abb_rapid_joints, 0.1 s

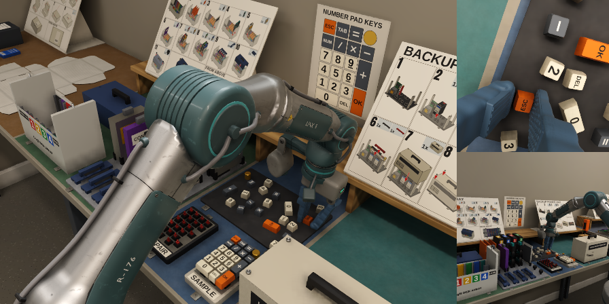R joints -8 44 79 8 58 -8, 669 115 18, -2 12 -99, -20 97 12, 21. Torso joints 41. Base. Camera 72 -344 699, 52 64 -57, 78 -63 0
MoveAbsJ [-7.6,43.6,78.8,8.2,57.9,-8.1], vmax, fine, tool0;
g_MoveTo 20.8;
Set_torso [41.0];
Set_base [0.0,0.0,0.0];

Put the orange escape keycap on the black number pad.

g_MoveTo 9.7;
Set_base [0.1,0.1,0.0];
